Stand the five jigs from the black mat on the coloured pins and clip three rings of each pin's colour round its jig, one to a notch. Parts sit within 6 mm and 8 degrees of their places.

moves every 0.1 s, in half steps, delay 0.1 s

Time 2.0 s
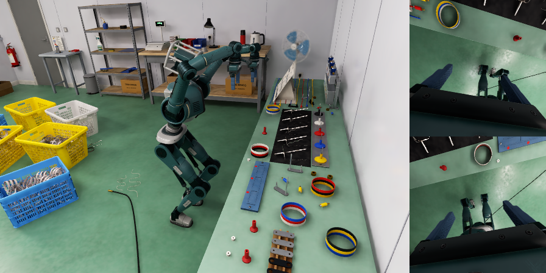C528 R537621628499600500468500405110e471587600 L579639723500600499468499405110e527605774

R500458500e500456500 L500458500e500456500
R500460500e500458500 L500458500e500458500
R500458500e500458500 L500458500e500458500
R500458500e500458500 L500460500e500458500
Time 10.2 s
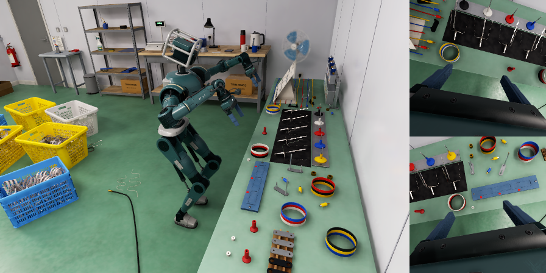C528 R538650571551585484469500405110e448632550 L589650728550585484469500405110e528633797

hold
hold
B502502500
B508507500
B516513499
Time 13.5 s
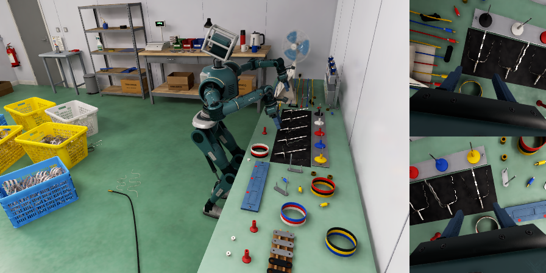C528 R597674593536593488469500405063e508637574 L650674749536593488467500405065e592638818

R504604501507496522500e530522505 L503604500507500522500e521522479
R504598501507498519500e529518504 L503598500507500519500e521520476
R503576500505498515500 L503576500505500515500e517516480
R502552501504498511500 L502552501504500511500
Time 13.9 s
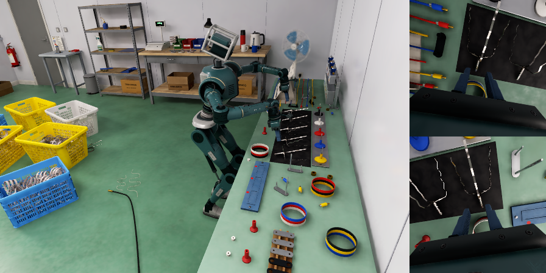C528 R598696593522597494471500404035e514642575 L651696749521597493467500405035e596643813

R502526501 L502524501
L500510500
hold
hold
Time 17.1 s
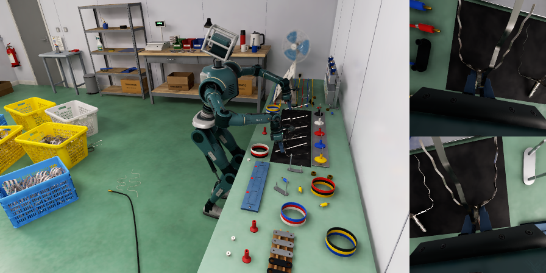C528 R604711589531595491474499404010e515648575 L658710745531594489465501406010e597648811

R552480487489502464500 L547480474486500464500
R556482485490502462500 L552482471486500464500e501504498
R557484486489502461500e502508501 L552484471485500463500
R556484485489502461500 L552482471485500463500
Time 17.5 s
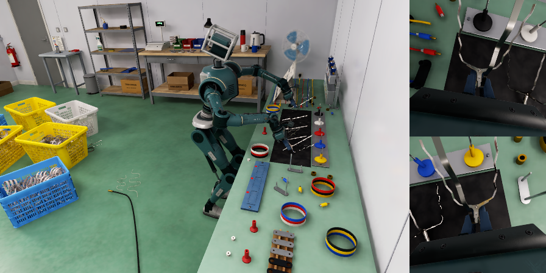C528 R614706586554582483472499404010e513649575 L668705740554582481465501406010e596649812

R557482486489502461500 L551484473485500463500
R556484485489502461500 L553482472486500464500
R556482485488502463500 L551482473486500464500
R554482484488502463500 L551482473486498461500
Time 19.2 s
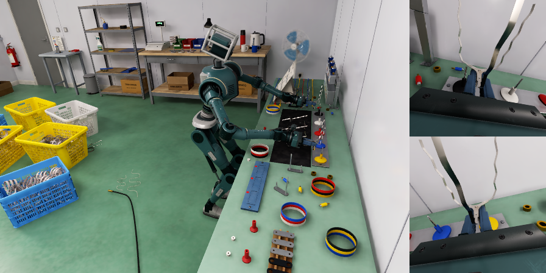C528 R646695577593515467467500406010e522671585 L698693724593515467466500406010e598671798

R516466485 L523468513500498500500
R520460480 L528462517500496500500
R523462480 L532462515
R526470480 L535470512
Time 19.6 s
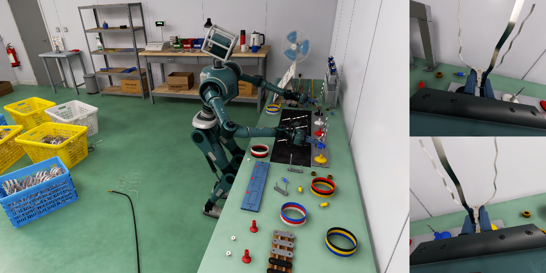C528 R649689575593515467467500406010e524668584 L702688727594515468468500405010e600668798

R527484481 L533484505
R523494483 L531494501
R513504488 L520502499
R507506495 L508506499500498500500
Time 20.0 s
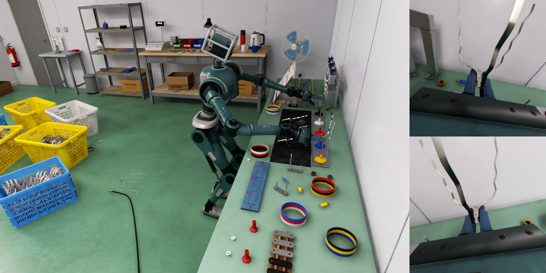C528 R654686570593515467467500406010e529666584 L709684728594515469469500405010e602666796

R501510498 L502512501
R500512500 L500514500
R500512500 L500510500
R499510502 L500508500
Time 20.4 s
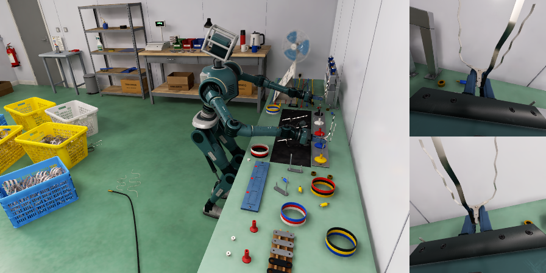C528 R655687570593515467467500406010e530667585 L710685728594515470470500405010e603667794

hold
hold
hold
R502504501 L500506500
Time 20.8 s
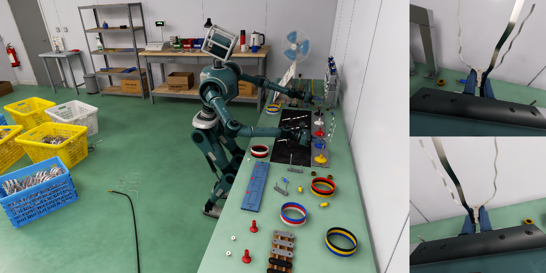C528 R654689570593515467467500406010e529668586 L710687728594515470469500405010e602668794

R500512500 L500512500
R500522500 L500522500
R501530498 L500528500
R500534500e504518511 L500532500e497514492
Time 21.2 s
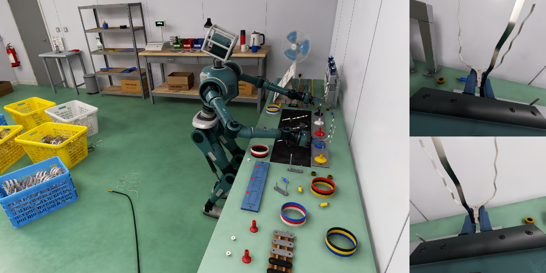C528 R655692570593515467467500406010e530670586 L710690728594515470469500405010e602669793

R500532500e504516511 L500532500
R498526499e502514510 L500524500
R500516500500500500514e501512508 L499518502500500500514
R500508500e500506503 L499510502
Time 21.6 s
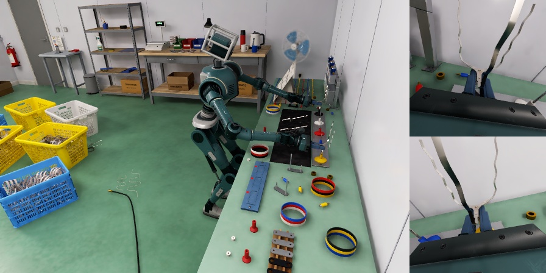C528 R655698570593515467467500406010e530674589 L710696728594515470469500405010e601672791

Re500502500
hold
hold
hold
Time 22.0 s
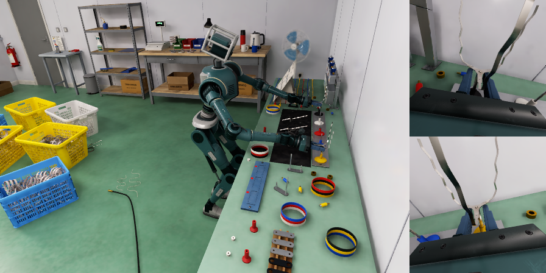C528 R655698570593515467467500406024e530674589 L710696728594515470469500405024e601673791

hold
hold
hold
hold
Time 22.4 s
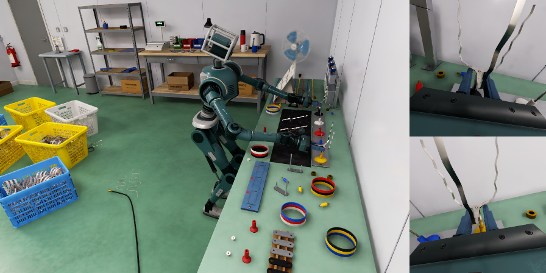C528 R655698570593515467467500406024e530674589 L710696728594515470469500405024e601673791

hold
hold
R496500502500500500511 L497500500500500500511
R481496507 L481496507
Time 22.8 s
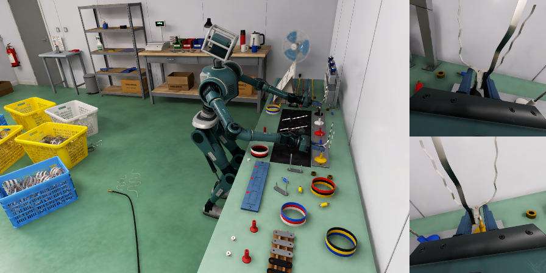C528 R655698570593515467467500406024e530674589 L710696728594515470469500405025e601673791

R458492514 L458492514
R429486523 L431486524
R410484533e420474464 L410482527500500503500
R408486544502500507500 L402486521502500510500
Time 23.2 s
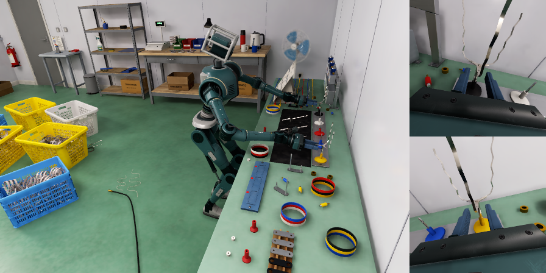C528 R644696574593515467467500406035e522673586 L699694732594515470469500405035e597672799

R417492555505500515500 L406492508504500514500
R431498567509498524500 L410498490507500522500e488458538
R439502579509498529500 L412502476509500529500
R443506586509498535500 L416506469511500536500
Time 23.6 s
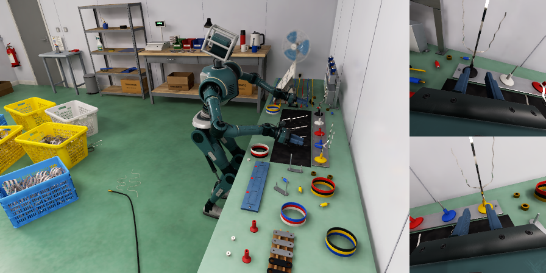C528 R627695586591528468467500406035e509665579 L679693732592528471470500405035e591665811

R445510587511498539500 L416510466512500537500
R446508589512498537500 L414508464512500537500
R446508589512498537500 L413508463512500537500
R450508584511498539500e536494502 L413508463512500537500
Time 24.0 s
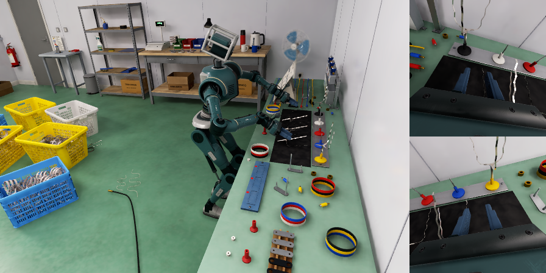C528 R616696604581552472468499405035e509661578 L661695725581553474470500405035e593661811

R458506575511498539500e546494506 L413506466512500537500
R473506561514498539500e552496508 L413506466512500537500
R488506548512498537500 L417504467512500537500
R501506535512498537500 L430504465511498539500
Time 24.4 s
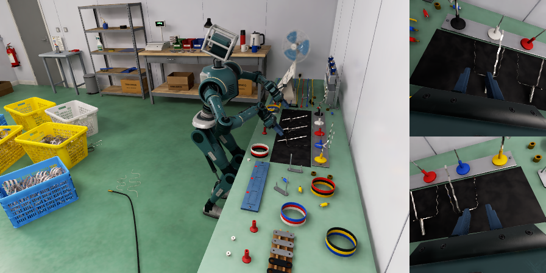C528 R608698618564574479470499405035e517660579 L643696718564574480470500405035e599661804

R509504526512498537500 L447504467511498539500
R511504523512498537500 L473506471512498537500
R510504522512498537500 L496504475511500536500e529490448
R509504524512500537500 L514502475511500536500
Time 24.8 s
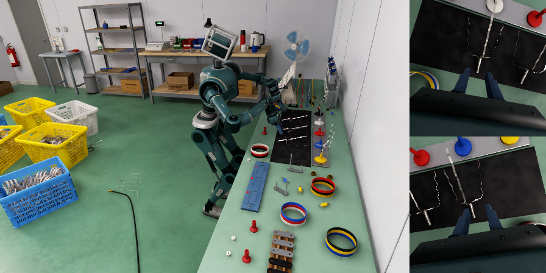C528 R609699623545588486471499404035e529659582 L634697712545588487471500404035e605662793

R508502521511500536500 L521502476511500536500
R508502518509498529500 L517502480509500529500
R505502512506498521500 L513502488506498521500
R502502507504500511500 L508500494504498511500
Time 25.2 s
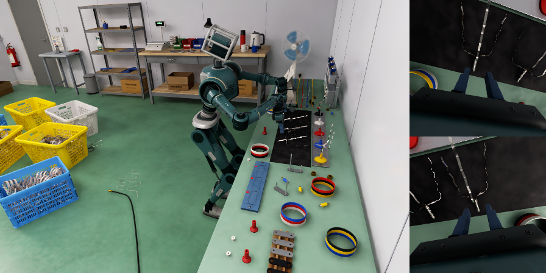C528 R611699628520598494472500404035e540659587 L637697707520598494471500404035e611660783

hold
hold
hold
hold
R503514500500498500500 L504516501500502500500
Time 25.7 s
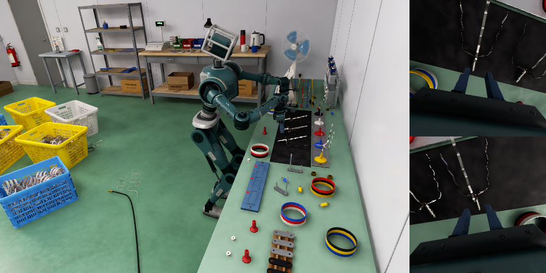C528 R611699629517598495472500404035e542659588 L638697707516599495472500404035e611660780

R507530498 L510532504
R511552499500496500500 L517554505501502498500
R514562499500494500500 L520564504
R514564499 L517568502501502498500
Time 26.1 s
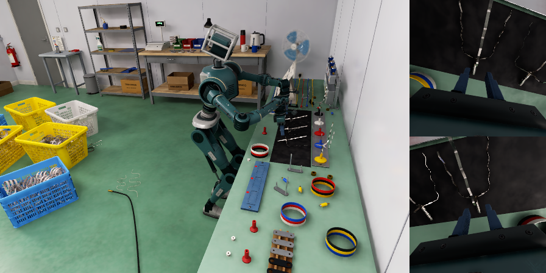C528 R613705628517598495473500404035e542661589 L640703707517598495471500404035e611662781

R511556499 L516560500
R508542499 L510544501
R506526500 L506528500
R503512500 L503512500
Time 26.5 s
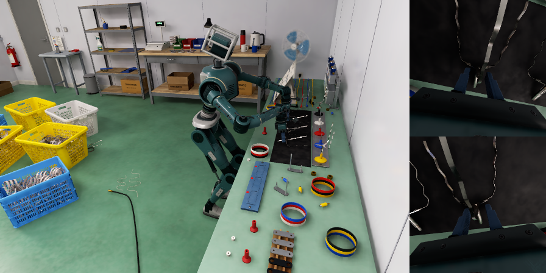C528 R615717628517599496475500403035e542665591 L643716708517598496470501405035e609667780

L500504500
hold
R500500500500498500465 L500500500500500500465
Re501490496
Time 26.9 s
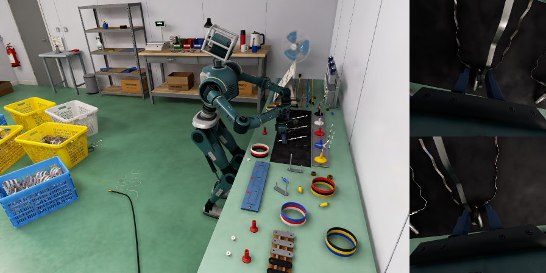C528 R615718628517598496475500403035e542666591 L644717708517598496470501405035e608667780

hold
hold
hold
hold
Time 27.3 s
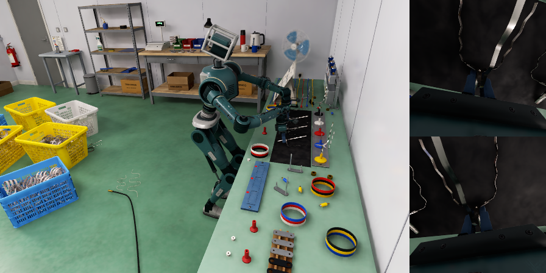C528 R615718628517598496476500403011e543665591 L644717708517598496470501405011e608667780

hold
hold
R500486500498500493500 L500486500497502495500
R500470500496500486500 L501470498493502486500
R507456498491502476500 L507456495491500476500
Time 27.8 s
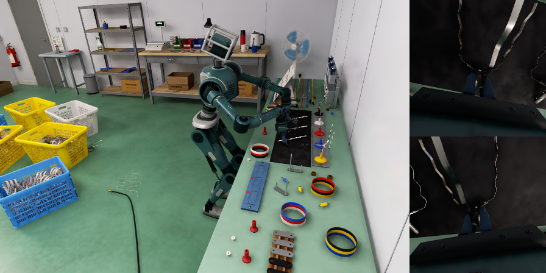C528 R615718628518598496476500403010e542665591 L644717708519598495470501405010e608667781

R518454495490502470500 L516454490490500470500e500484518
R534462492489502467500 L530460484489500467500e501486514
R545470489489502464500 L540470479488500465500
R552478487490502462500 L547478474486502464500
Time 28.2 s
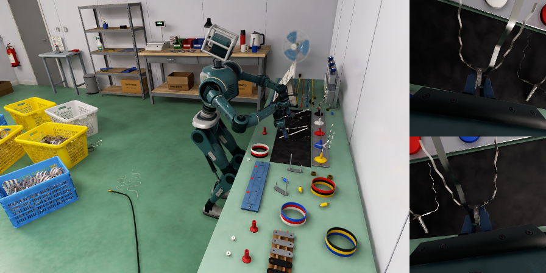C528 R619709627537592489475498403010e539663588 L647708706538592488469500405010e608664785

R554482487490502462500 L549482474488502463500
R557484486489502461500 L551482473488502463500
R557484486489502461500 L552482471488500463500
R556484485489504461500 L552482471488500463500
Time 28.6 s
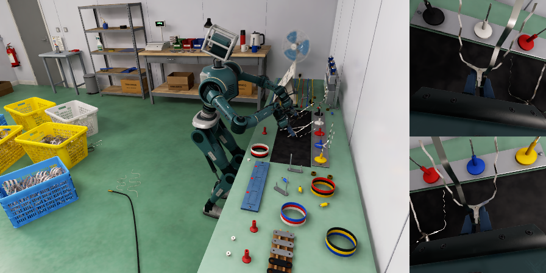C528 R629705625557580482473498404010e538665588 L656704701557580481469500405010e608666784

R556482485489504461500 L551482473488502463500
R553482485490502462500 L548480473486502461500e498514490
R554480487489502461500 L548480473486502461500e498514487
R553480485489504461500 L549480471488502463500
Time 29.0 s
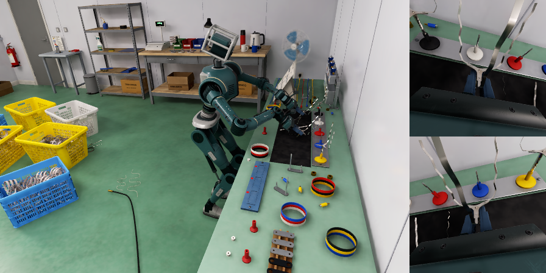C528 R642701621578557475470498405010e539669591 L668700695578557474468500405010e607669782

R552480487489504461500 L549480474486502464500
R552480487489502461500e511524523 L547478474486500464500
R550478485489502464500e514522526 L545478476488500463500
R540482487491502471500e514520523 L537482479490500470500
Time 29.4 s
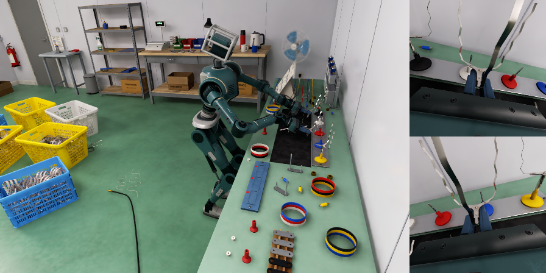C528 R652698619589535470468499405010e541675595 L677696690588535469467500406010e606674777

R528488493494502479500e510516519 L526488486493502478500
R514492496498502487500 L514492493
L504496498498500496500
R500500500498500499500 L500498500
